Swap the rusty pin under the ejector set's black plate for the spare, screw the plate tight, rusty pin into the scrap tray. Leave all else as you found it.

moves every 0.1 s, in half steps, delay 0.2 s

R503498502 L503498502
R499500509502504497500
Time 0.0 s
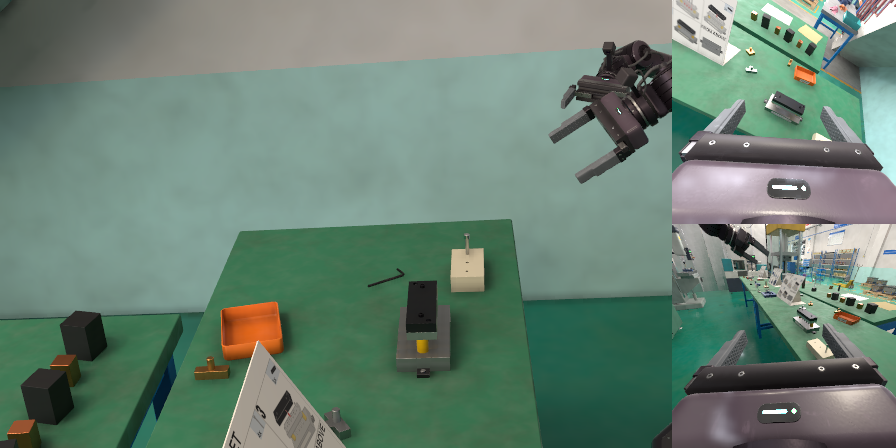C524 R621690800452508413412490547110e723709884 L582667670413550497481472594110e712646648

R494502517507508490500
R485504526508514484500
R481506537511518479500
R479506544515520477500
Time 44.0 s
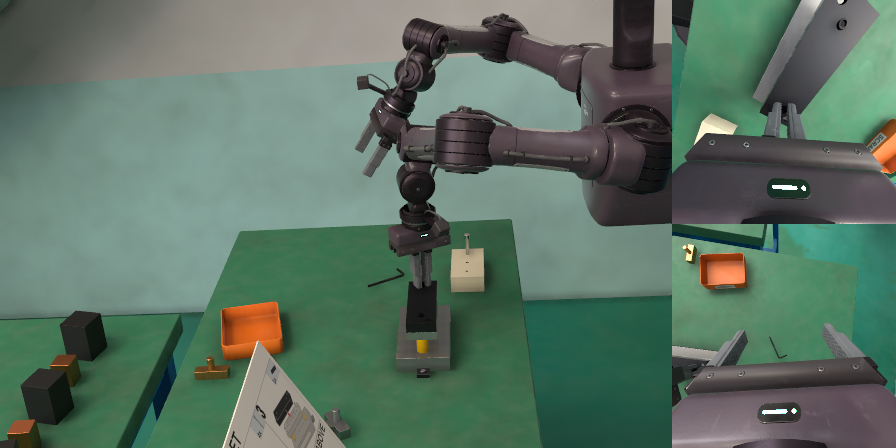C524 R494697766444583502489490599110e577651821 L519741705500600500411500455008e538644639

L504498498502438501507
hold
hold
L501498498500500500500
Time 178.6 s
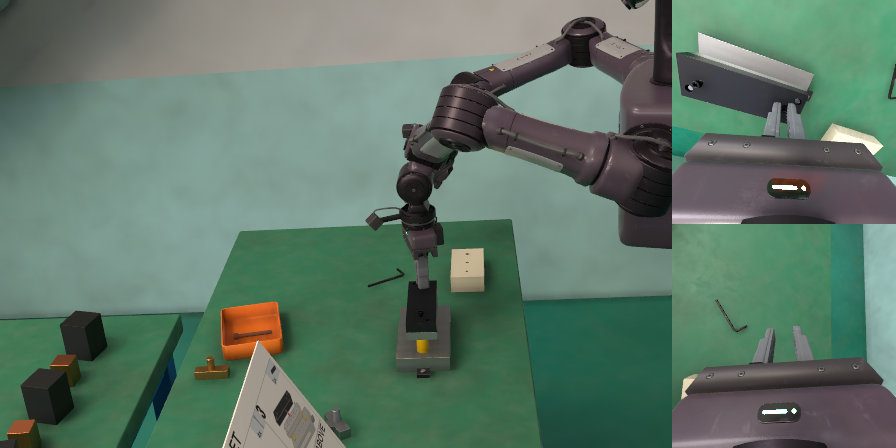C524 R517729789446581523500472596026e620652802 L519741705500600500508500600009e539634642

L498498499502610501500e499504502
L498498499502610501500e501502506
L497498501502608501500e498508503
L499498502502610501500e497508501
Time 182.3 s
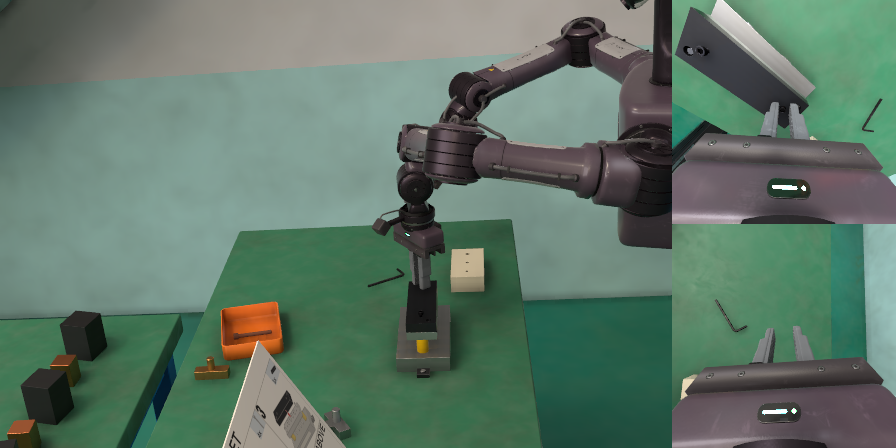C524 R517729789446581523500472596026e621653802 L519741706500600500442500581015e534647636

L502498497500392500500e500506504
L501498498500392500500e500504507
L502500497500400500500
L501498498500440500500
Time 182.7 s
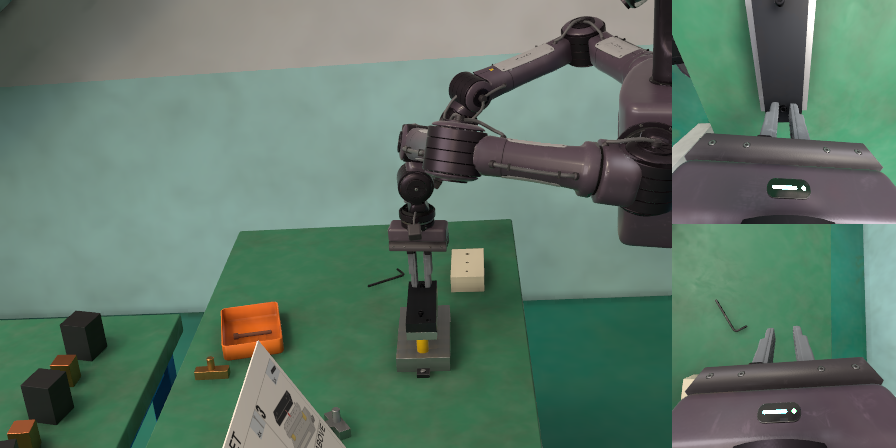C524 R517729789446581523500472596026e621652802 L519741705500600500401500511015e534647637

L502500497500480500500
hold
L502498497500500500485
hold
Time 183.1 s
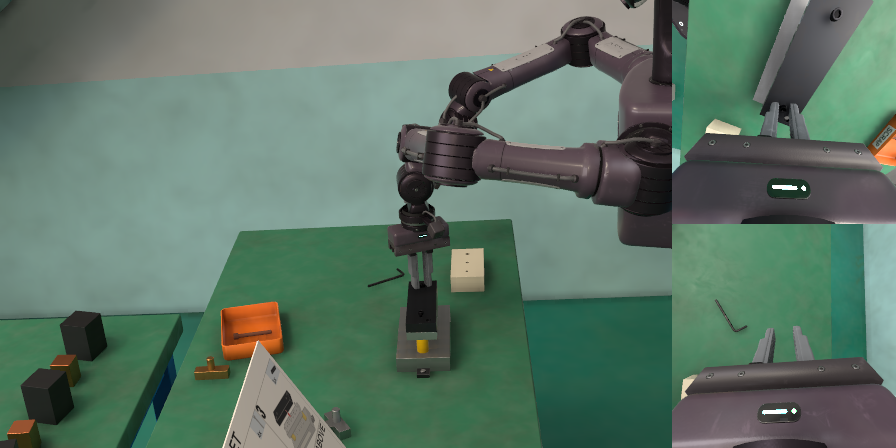C524 R517729789446581523500472596026e621652802 L519741705500600499404500473015e533648637

hold
hold
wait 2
L499498497502508501500
L499498497502546501500e505484508
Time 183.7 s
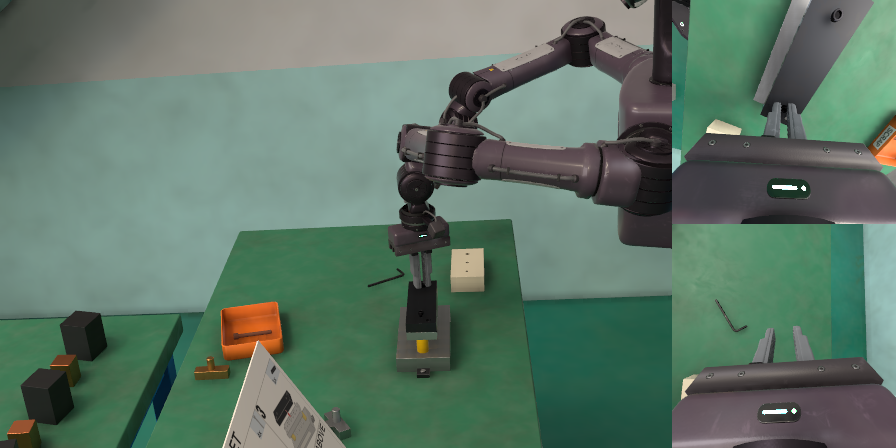C524 R517729789446581523500472596026e621652802 L519741705500600499404500473009e533648637

L499500497500588500500
L499500497500606500500
L499500497500608500500
L499500497501608503500e509474515
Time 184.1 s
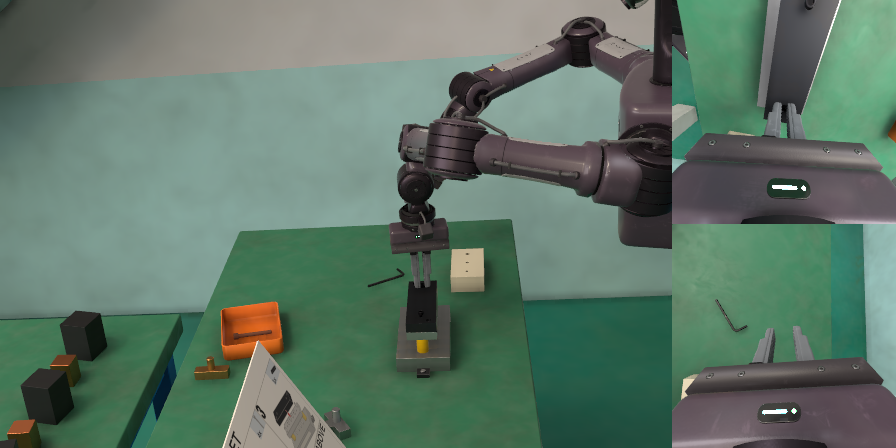C524 R517729789446581523500472596026e621652802 L519741705500600500400500508008e534645637

L499500497501608503500
L499500497500610500500
L498500499500610500500e514470519
L498500499502608501500
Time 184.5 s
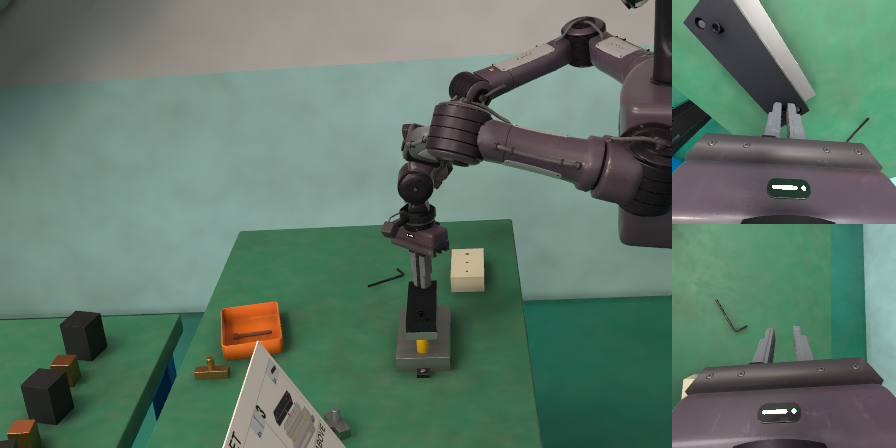C524 R517729789446581523500472596026e620652802 L519741705500600500439500579008e536640639

L498500499502608501500e506490509
L498500499502610501500e499504502
L498500499502610501500e500502504
L498500499502608501500e500502504
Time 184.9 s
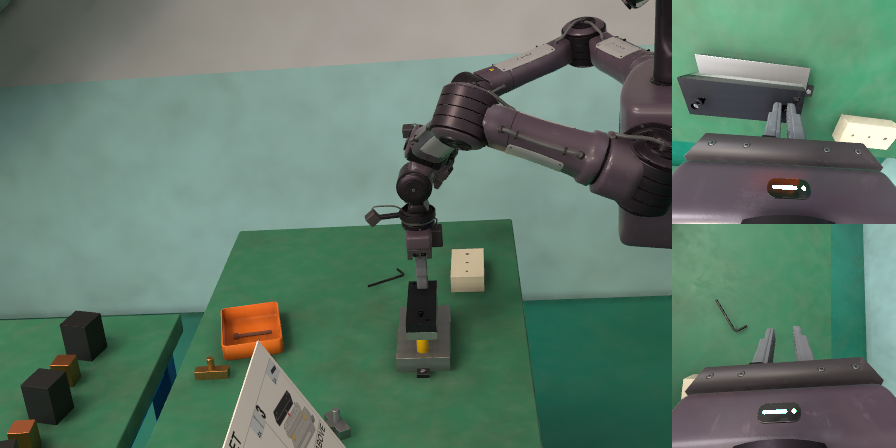C524 R517729789446581523500472596026e620653802 L519741705501600500518500598008e538634642

L498500499502608501500e497508501
L498500499502608501500e500504504
L500500500502610501500e501500506
L500500500502610501500e498506503
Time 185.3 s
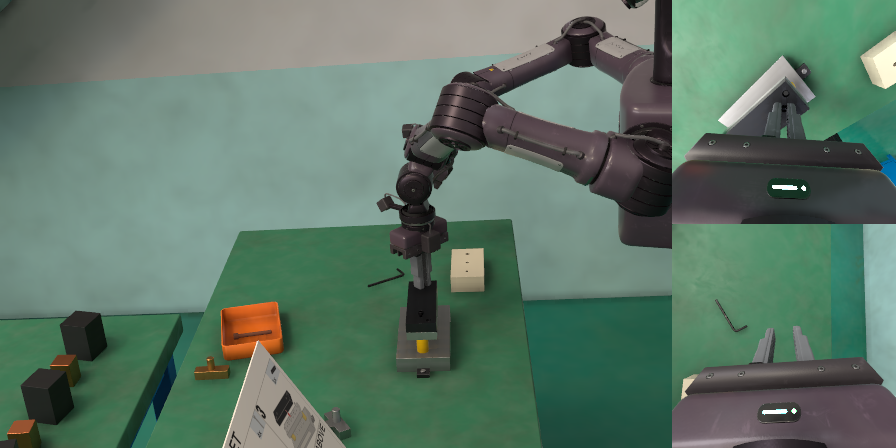C524 R517729789446581523500472596026e620652802 L519741705501600500585500553008e538635642

L500500500502608501500e500504504
L500500500502608501500e501502506
L500500500500610500500e498508503
L500500500500610500500
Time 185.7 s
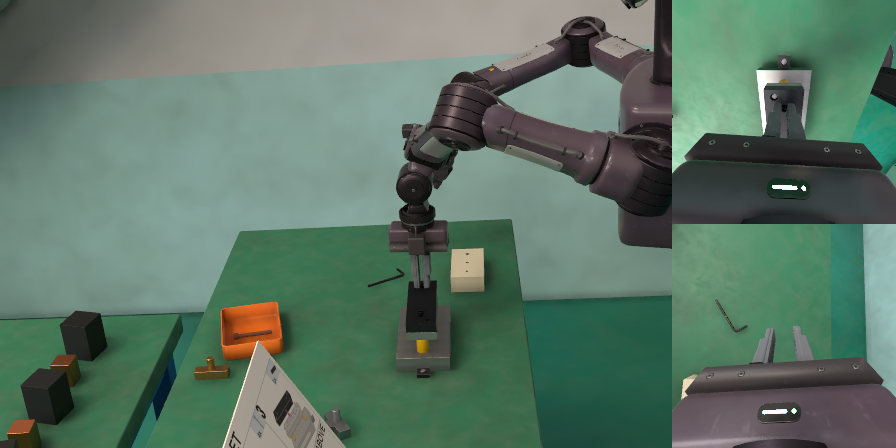C524 R517729789446581523500472596026e620652802 L519741705500600500596500472008e538634642

L500500500501602498510
L500500500502562501507
L500500500502520501500
hold
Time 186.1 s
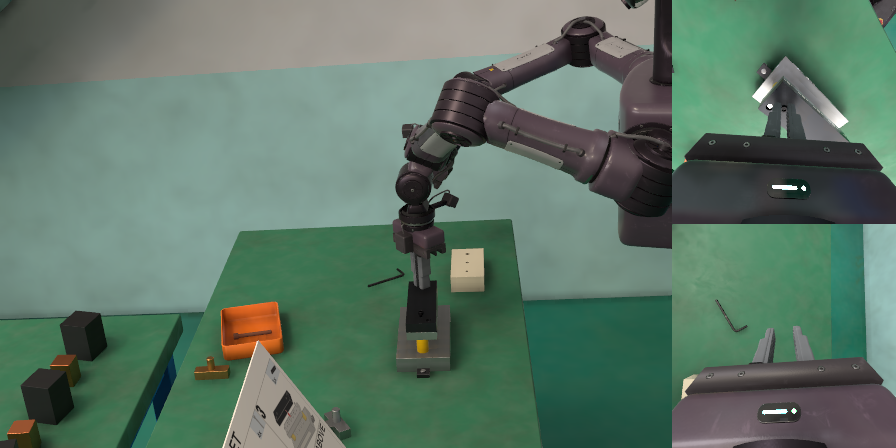C524 R517729789446581523500472596026e620652802 L519741705501600500545499411008e539632643

L501500498500500500500
hold
hold
hold
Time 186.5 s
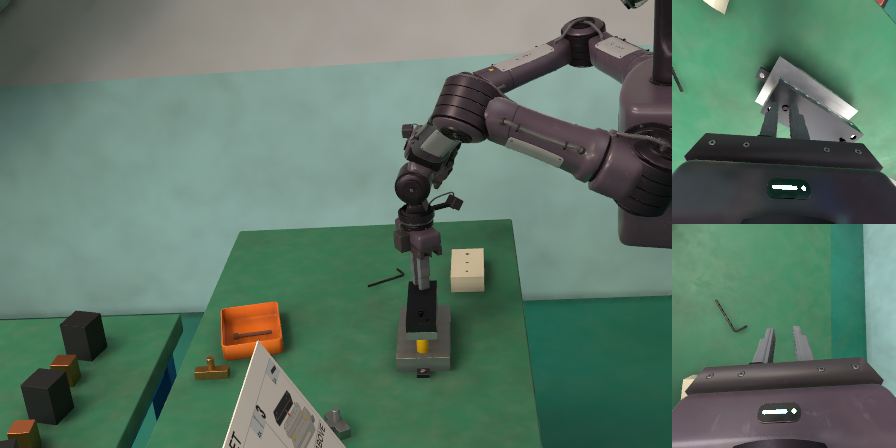C524 R517729789446581523500472596026e620652802 L519741705500600500537500407015e540632643

hold
L501498498500454500500
L501498498500408500500
L501500498500392500500
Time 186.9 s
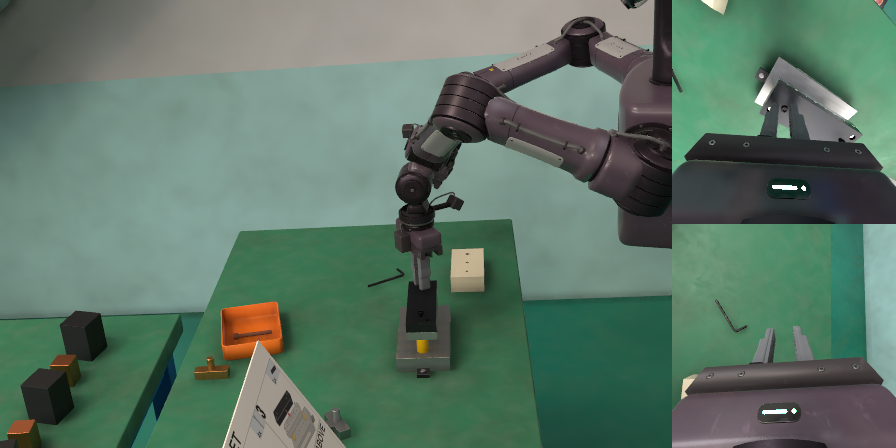C524 R517729789446581523500472596026e621652802 L519741705500600500537500407015e540632643

L501500498502392501500
L500500496502392501500
L502498497500392500500
L502498497500392500500
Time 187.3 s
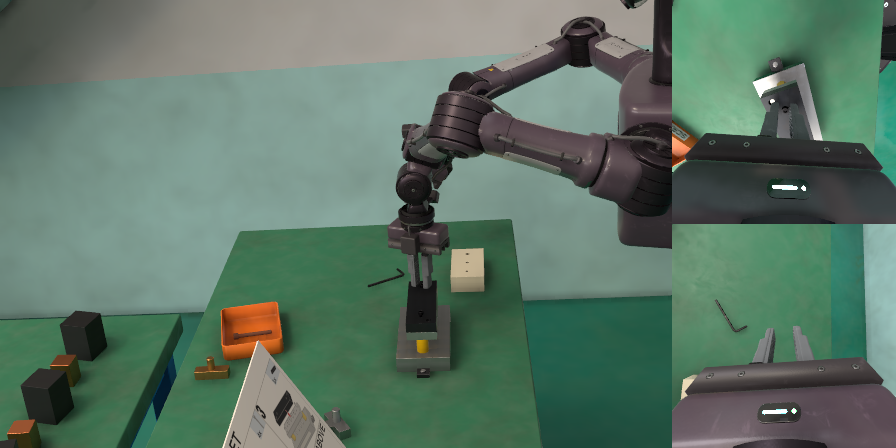C524 R517729789446581523500472596026e620652802 L519741706500600500591500459015e537638640

L502500497500392500500
L501500498500392500500
L501498498500392500500e496518502
L502498497500392500500e500504507
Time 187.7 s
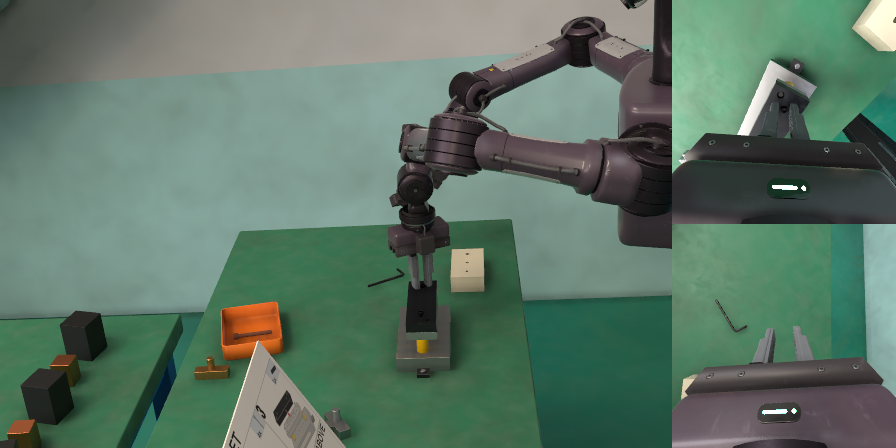C524 R517729789446581523500472596026e621652802 L519741705500600500591500541015e534645637

L502498497500392500500e500504507
L502500497500394500500e501500506
L501500498500392500500e502498508
L501498498500392500500e500504507
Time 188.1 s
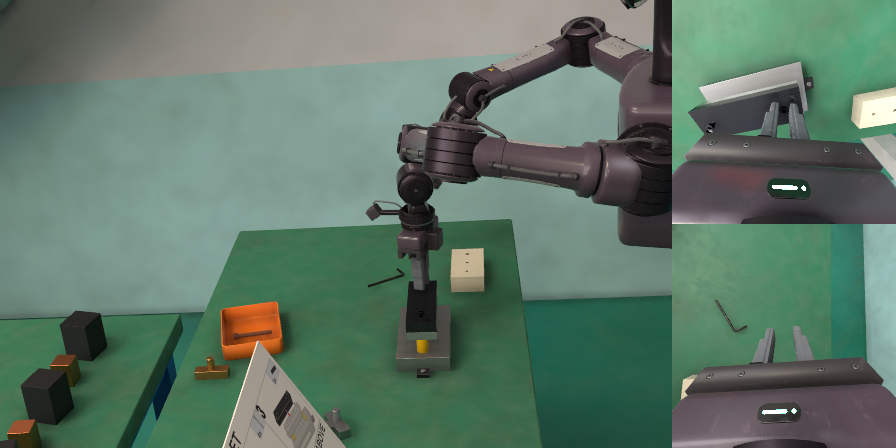C524 R517729789446581523500472596026e621652802 L519741705500600500531500595015e534647637

L502498497500392500500e500504507
L502500497500392500500e500506504
L502498497500392500500e500504507
L502498497500392500500e500504507
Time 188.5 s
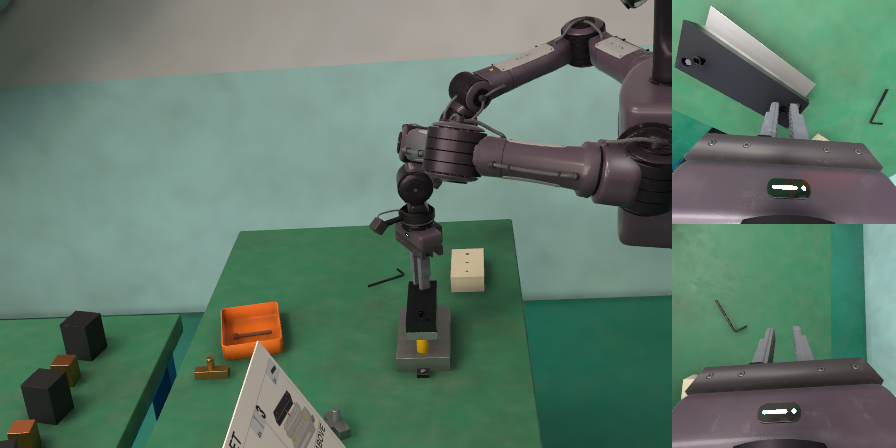C524 R517729789446581523500472596026e621652802 L519741705500600500450500587015e534647637

L501498498500392500500e502498508
L501500498500392500500e501500506
L501498498500392500500e501500506
L502498497500392500500e500504504
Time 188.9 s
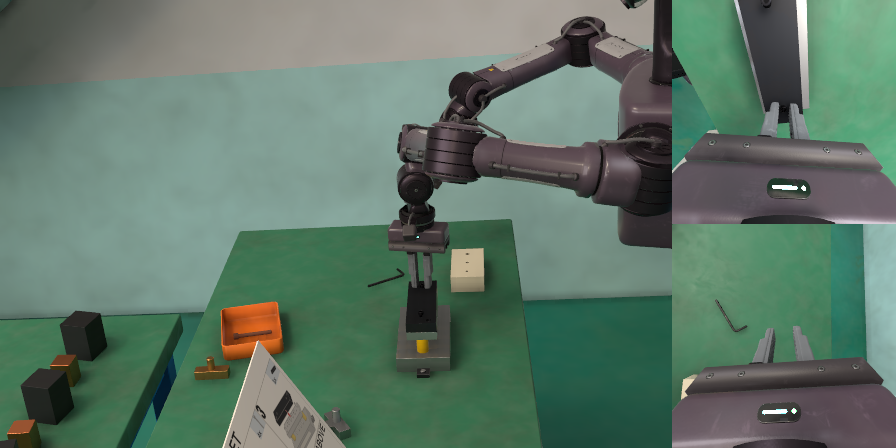C524 R517729789446581523500472596026e621652802 L519741705500600500402500521015e534647637

L502498497500392500500e501498506
L502500497500392500500
L502500497500398500500
L502500497500438500500
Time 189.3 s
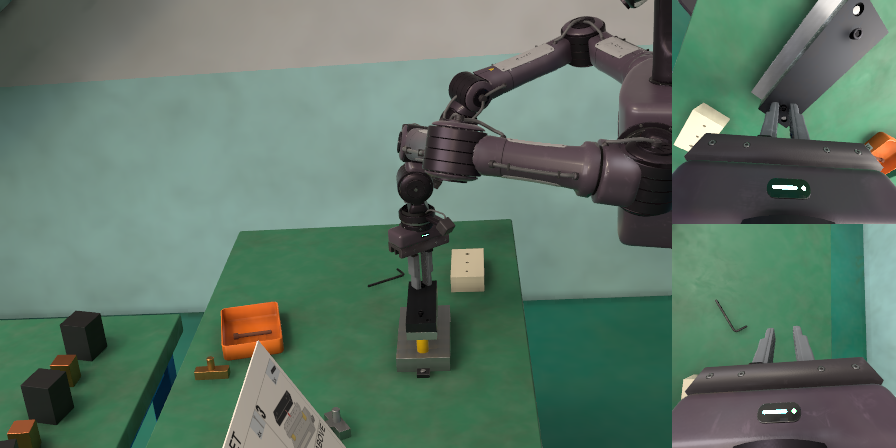C524 R517729789446581523500472596026e621652802 L519741705500600500419500442015e534646637

L499498497500480500500
hold
L502498497500500500485
hold
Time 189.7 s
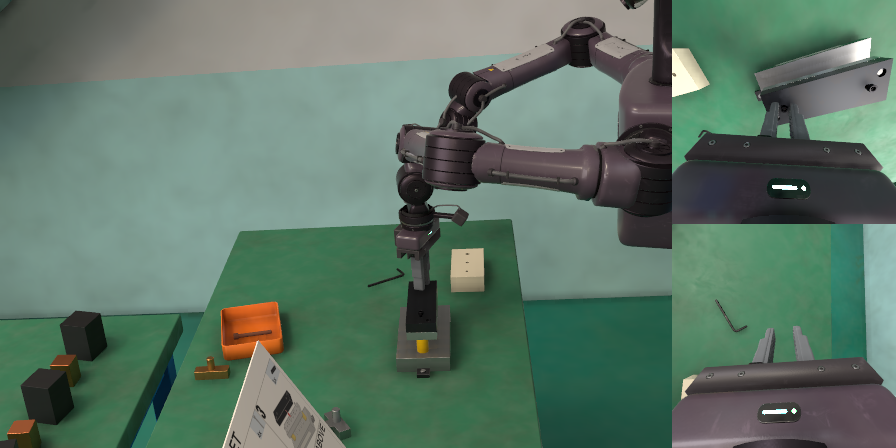C524 R517729789446581523500472596026e621652802 L519741705500600499456500410015e533650636

hold
hold
hold
hold
hold
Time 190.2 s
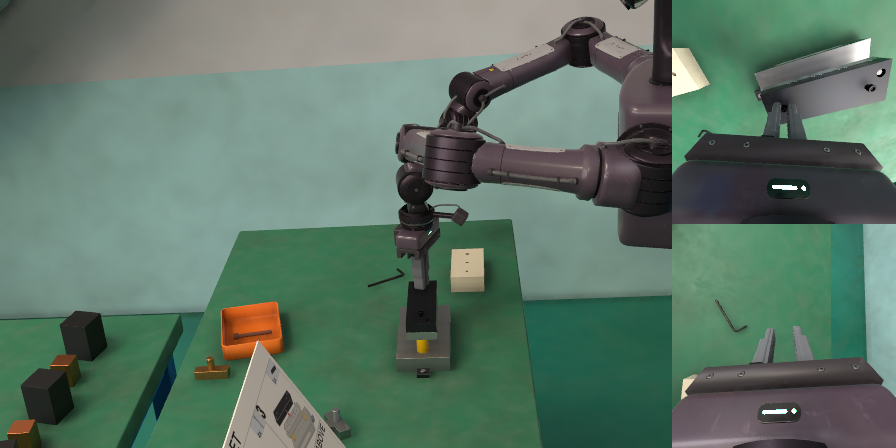C524 R517729789446581523500472596026e621652802 L519741705500600499456500410009e533650636

hold
L501498498502546501500e503486509
L501498498502594501500
L501498498500608500500
L502498497500608500500e507476514
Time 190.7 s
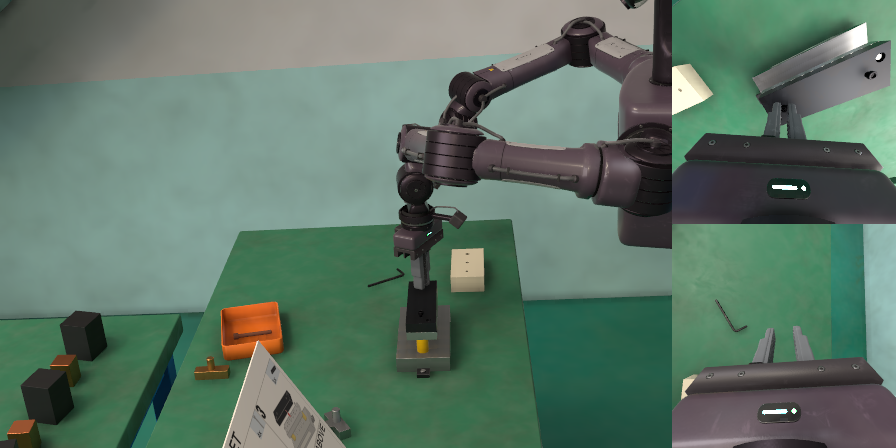C524 R517729789446581523500472596026e621652802 L519741705500600500427500432008e534647637

L500498496500606500500
L499498497500608500500e511472517
L499498497500608500500
L499498497502608501500
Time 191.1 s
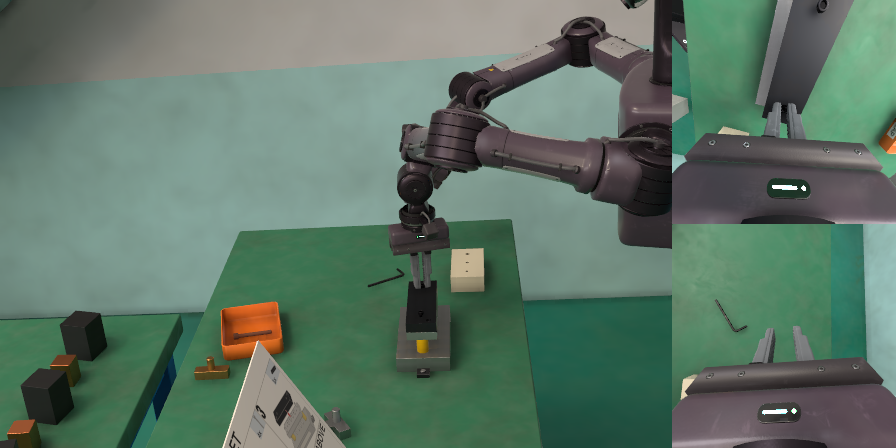C524 R517729789446581523500472596026e621652802 L519741705500600500400500497008e535643638

L499498497502608501500e512472518
L499498497501608503500e511478517
L498498496501606503500
L497498498502606501500e501500506
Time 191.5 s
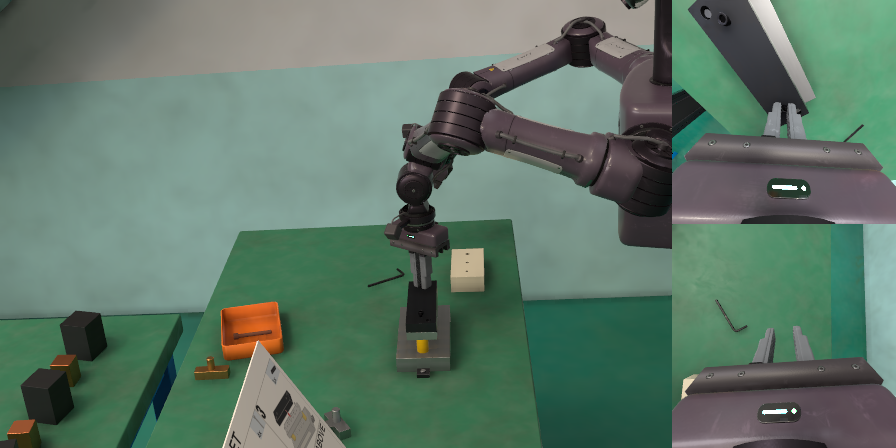C524 R517729789446581523500472596026e620652802 L519741705501600500432501573008e537636641

L497498498502608501500e496510502
L498498499502608501500e500504504
L498498499502608501500e500502504
L498498499501608503500e499504502
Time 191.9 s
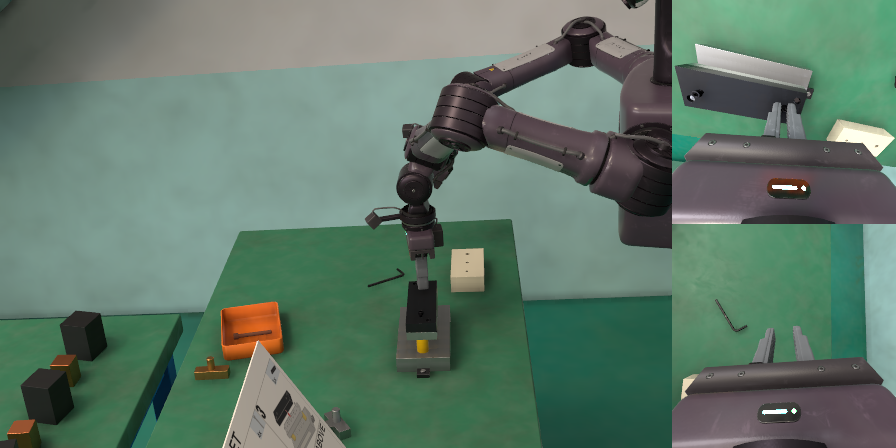C524 R517729789446581523500472596026e620652802 L519741705501600500518500598008e538634642

L498498499502608501500e500504504
L498498499502608501500e500504504
L498498499502608501500e499504502
L500500500502610501500e500502504
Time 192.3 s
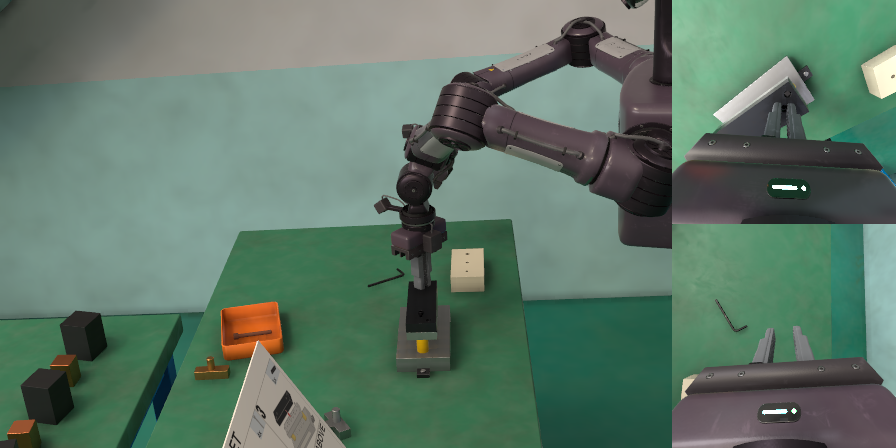C524 R517729789446581523500472596026e620652802 L519741705500600500579500561008e538634642

L500500500500610500500e500504504
L499500497500608500500e498508503
L500500496500608500500e501502506
L498500496500608500500e501502506
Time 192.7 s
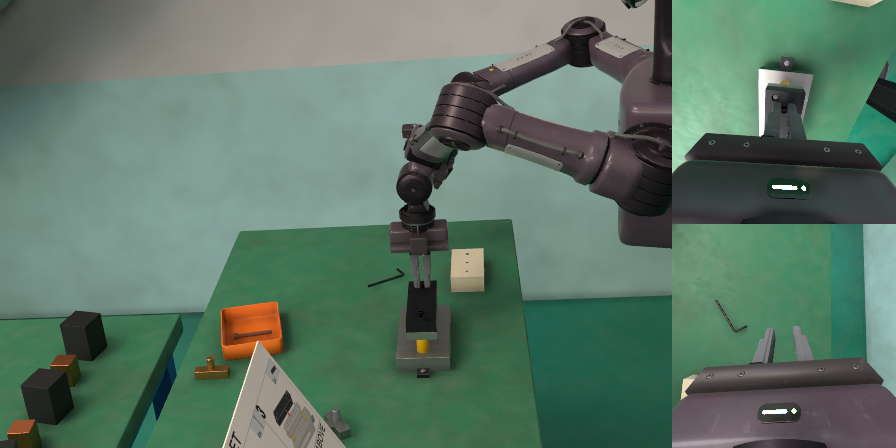C524 R517729789446581523500472596026e620652802 L519741706500600500596500472008e538635642

L499500497500608500500
L498500499500602500500
L500500500500564500500
hold
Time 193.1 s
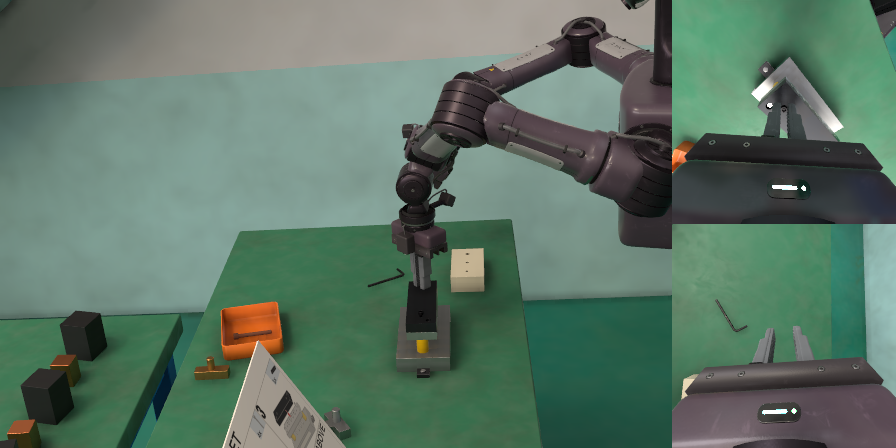C524 R517729788446581523500472596026e620653802 L519741705500600500553500415009e539633642

hold
L501500498502500501500
hold
hold
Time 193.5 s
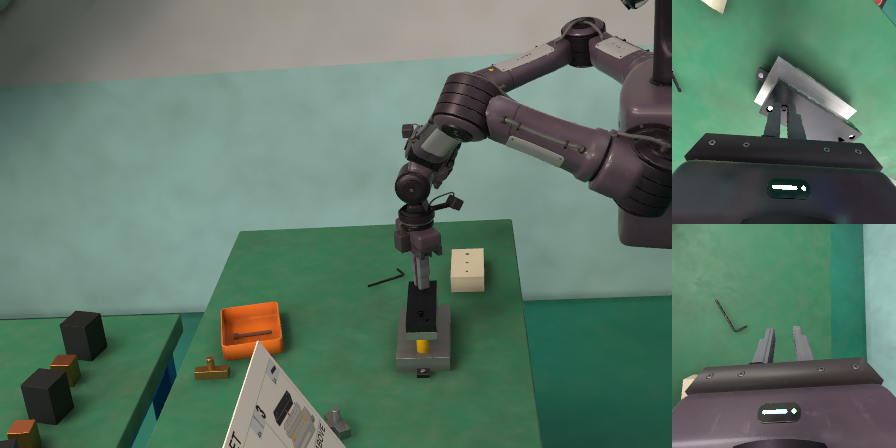C524 R517729789446581523500472596026e620653802 L519741705500600499537499407008e540631644

L503500499500500500510
hold
hold
hold
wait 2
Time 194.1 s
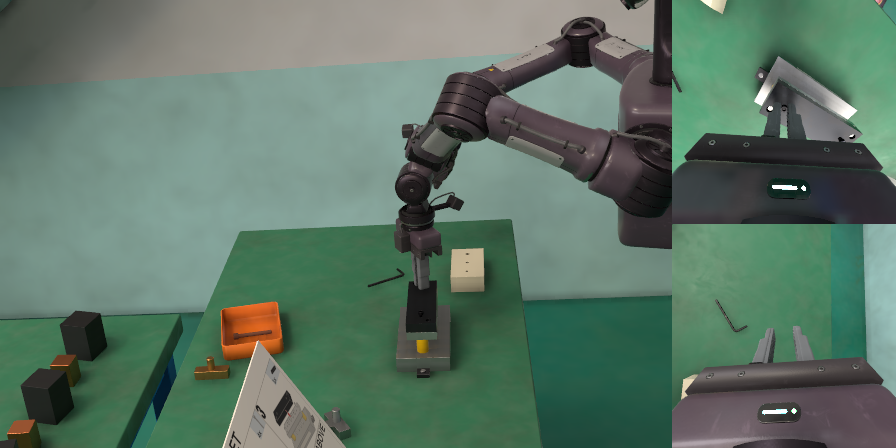C524 R517729789446581523500472596026e620653802 L519741705500600500537499407015e540631644

L500496496
L500488496
L500478496502498501496
L500474488502494501500
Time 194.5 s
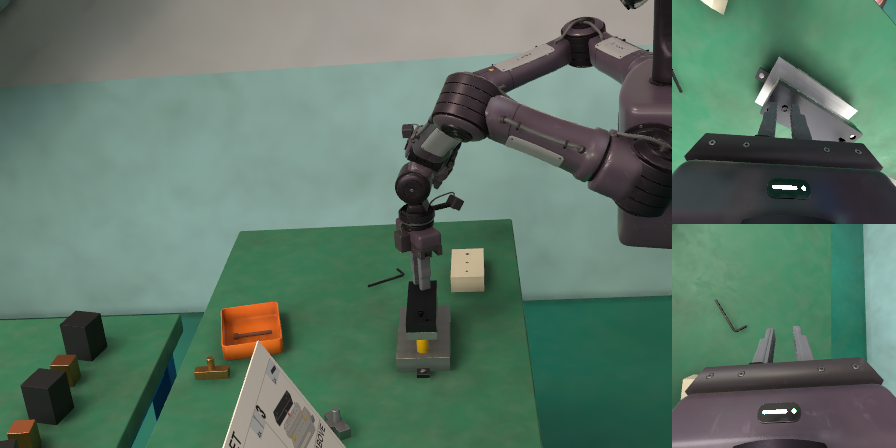C524 R517729789446581523500472596026e621653802 L519741705500600499537499407018e540631644

L501478477500490500500
L497486460500482500500
L494494446500476500500
L497498438501472498500e487512446
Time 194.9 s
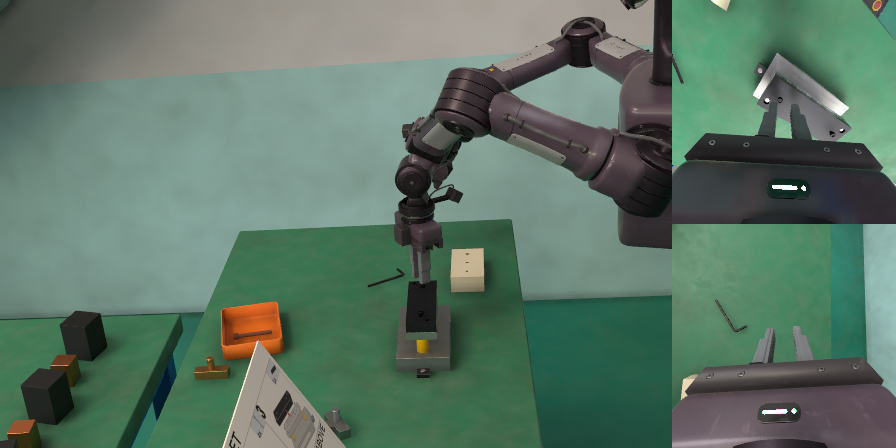C524 R517729789446581523500472596026e621653802 L519736702500600500542500409016e541628640

L497500438500470500500e484524440
L495500437500470500500e489522443
L495500437498470499500e494522443
L494498439500470500500e495526442
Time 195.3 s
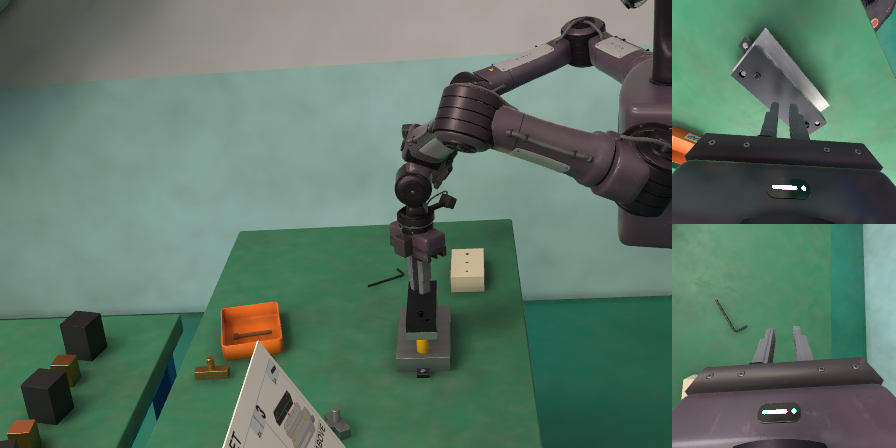C524 R517729788446581523500472596026e620652802 L517736689500600500561500421014e539630627

L497500443500466500500
L500500464500438500500
L500498488500408500500
L503498499500396500500
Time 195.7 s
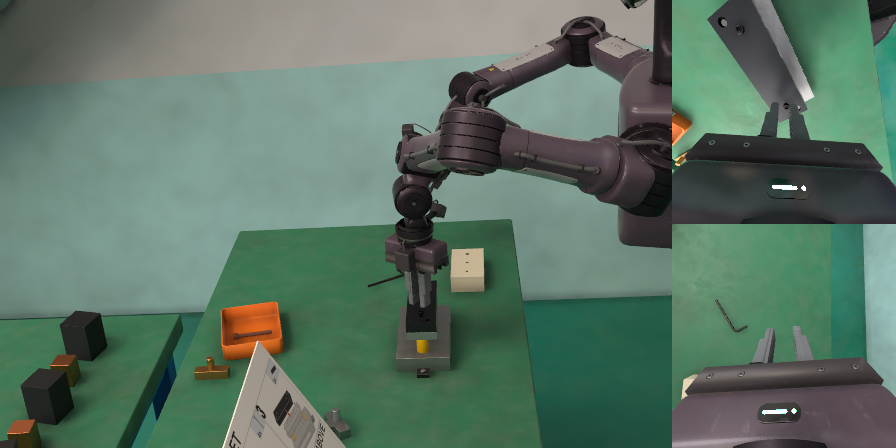C524 R517729788446581523500472596026e621652802 L516736677500600500581500441014e538634613

L502500501498394499500
L501500498500394500500e497508505
L501498498500394500500
L504498498500394500500
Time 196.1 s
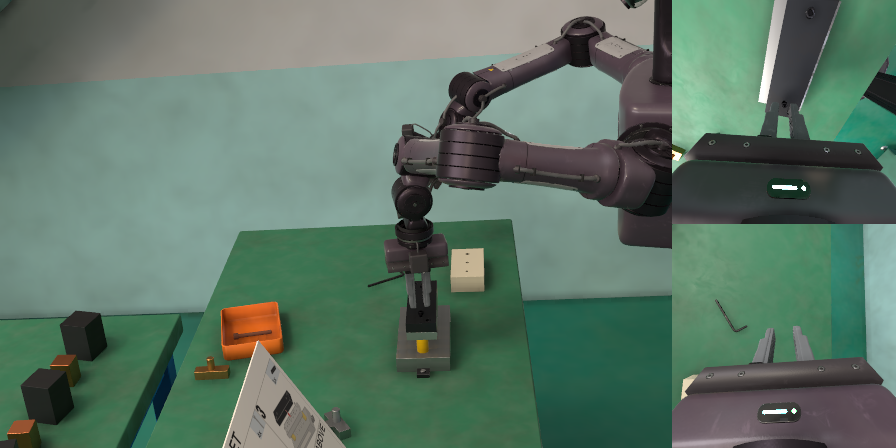C524 R517729789446581523500472596026e620652802 L516736677500600500599500517014e537639610

L502500497500392500500
L501500498500392500500e496516500
L501498498500394500500e498500506
L503498499499394502500e499496509
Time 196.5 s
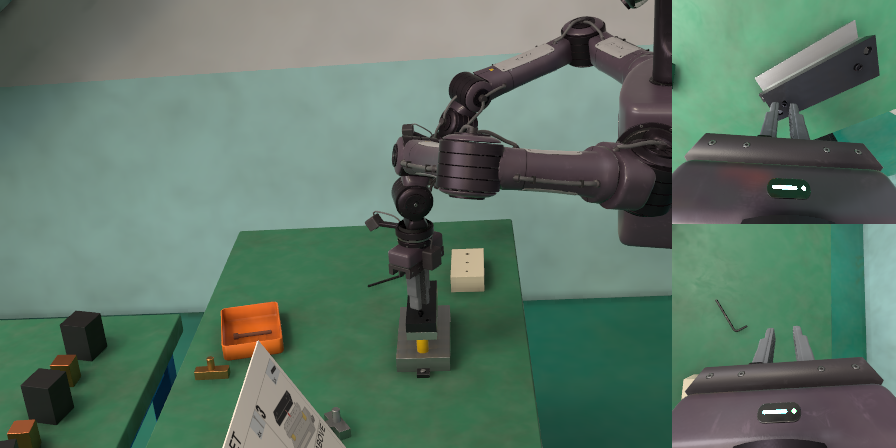C524 R517729788446581523500472596026e621652802 L516736676500600500554500584014e537642609

L503498499500394500500
L503498499500394500500e497506505
L501500498500394500500e499492509
L501500498500394500500e500492507
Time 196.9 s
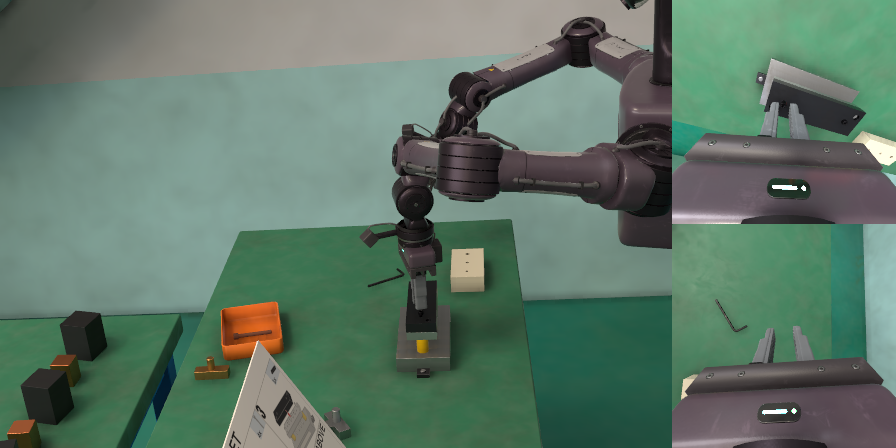C524 R517729789446581523500472596026e621653802 L516736676500600500475500597014e536643609

L502498497500392500500
L504498498500392500500e498500506
L501498498500394500500e499496509
L501498498500394500500e498502506
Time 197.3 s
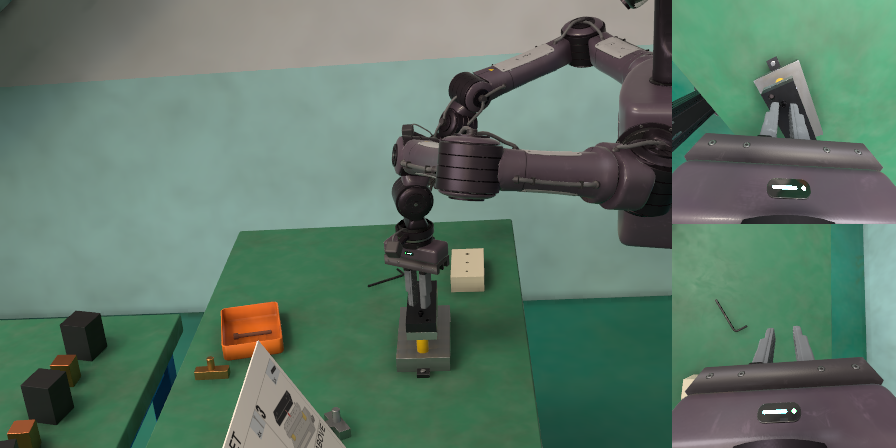C524 R517729789446581523500472596026e620652802 L516736676500600500412500547014e536643609

L504500498500392500500e500498504
L503498499500394500500
L503500499500394500500e497508505
L502500497500394500500e500496504
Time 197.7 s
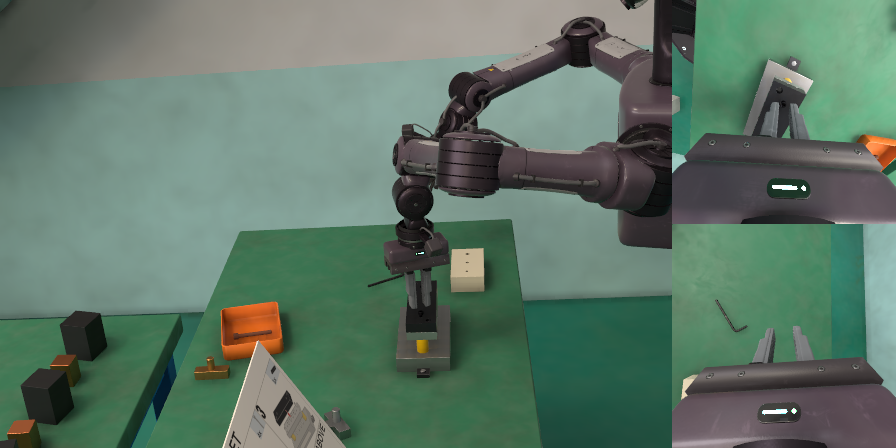C524 R517729788446581523500472596026e621652802 L516736676500600500406500467014e537642609

L501498498500400500500
L501506498500438500500
L501516498500480500500
L503516499
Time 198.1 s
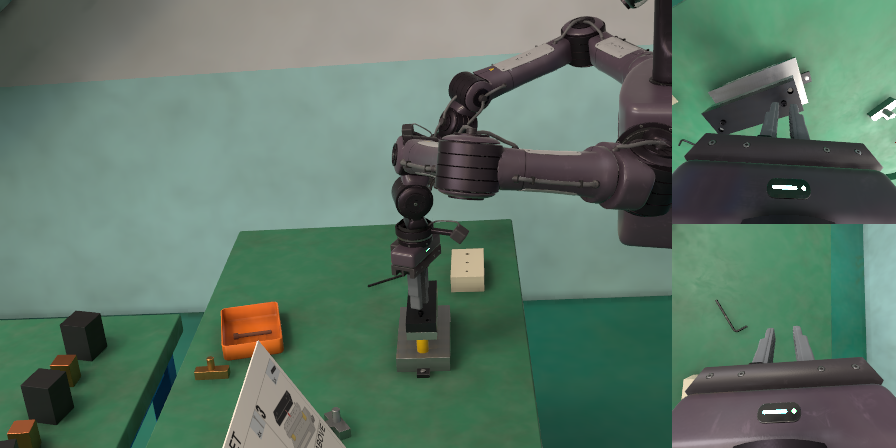C524 R517729789446581523500472596026e620652802 L516736676500600499454500411014e536643609

L503516499
hold
L502502497
L502498497500500500485
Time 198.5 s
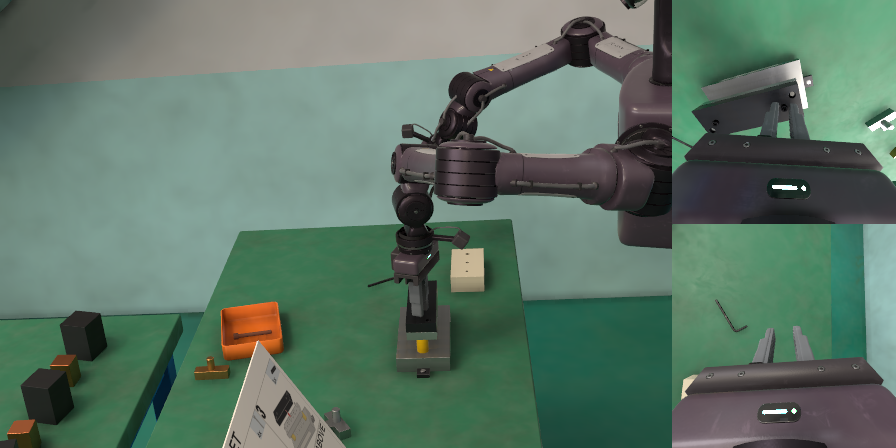C524 R517729789446581523500472596026e620652802 L516740676500600499457500410014e536645610

Le500492507
hold
hold
hold
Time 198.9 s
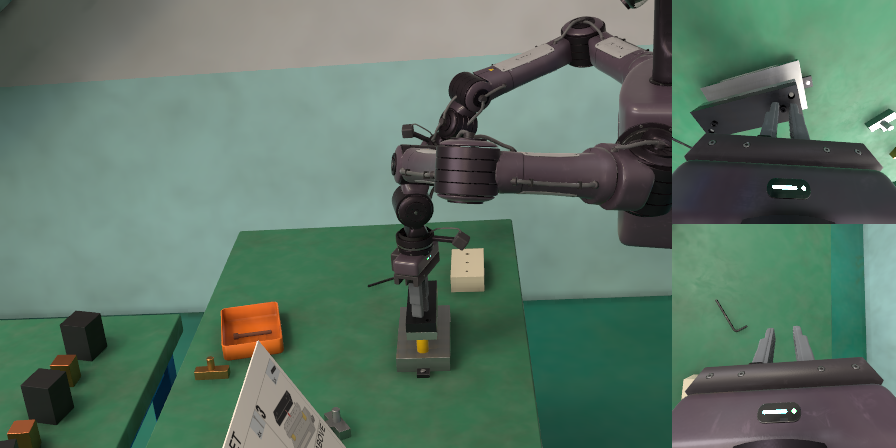C524 R517729788446581523500472596026e620652802 L516740676500600499457500410014e536645610

hold
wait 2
L501500498500546500500
L501500498500592500500
L501500498500608500500e502482511
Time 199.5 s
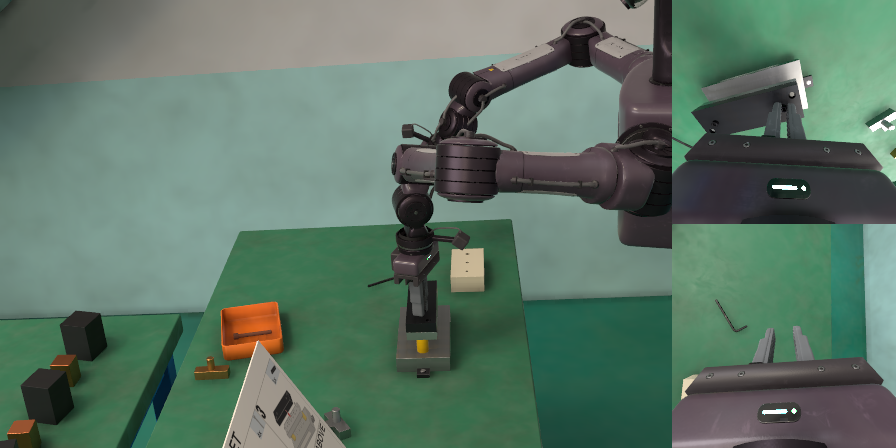C524 R517729789446581523500472596026e621652802 L516740676500600500452500412008e536644610

L502500497500608500500
L502500497500608500500e503480514
L500500496500608500500
L499500497502608501500
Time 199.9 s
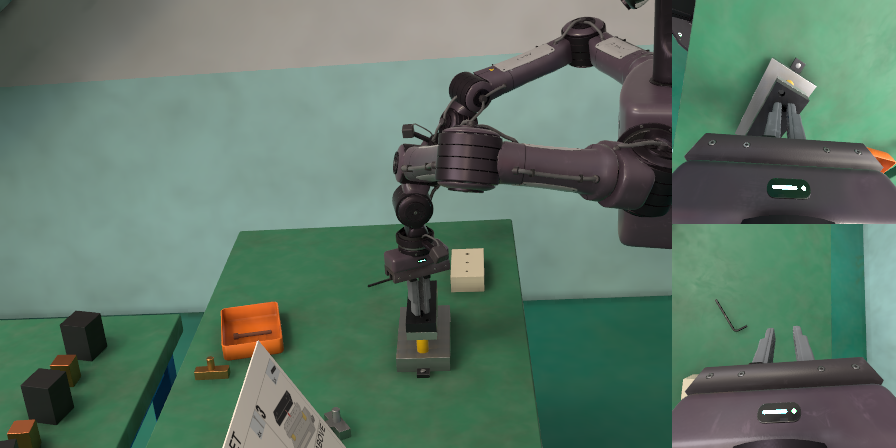C524 R517729789446581523500472596026e621653802 L516740677500600500403500475007e536641611

L499500497501608503500e500498504
L499500497499608502500
L499500497500608500500e497504508
L499500497500608500500
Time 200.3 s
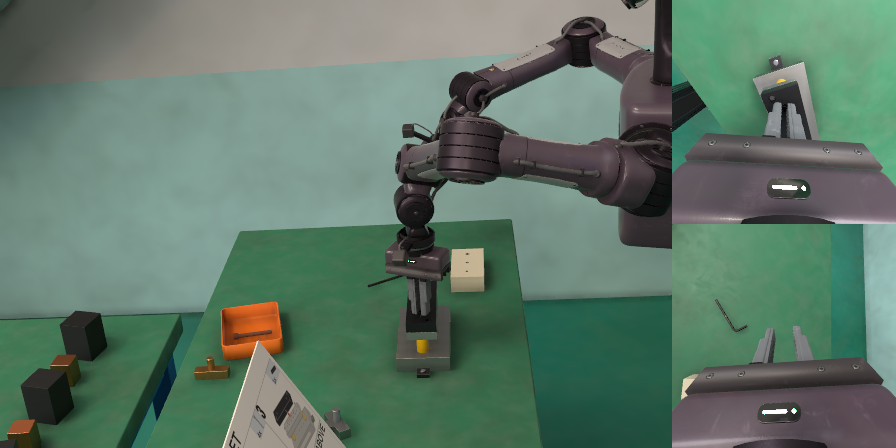C524 R517729789446581523500472596026e620652802 L516740677500600500417500556007e537638612

L499500497502608501500e498506503
L498500499502608501500
L498500499502606501500e499502502
L498500499502608501500e498504503
